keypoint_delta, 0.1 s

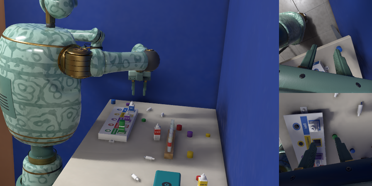R 27 593 1811, 1 100 0, 100 -1 3, 44. L -214 554 1995, 0 100 0, 71 0 71, 40. Base. Camera 731, 2 31 95, 100 -5 0

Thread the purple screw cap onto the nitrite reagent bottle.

R545502464502499485497499516 L501500500499500499499500499 B500500500
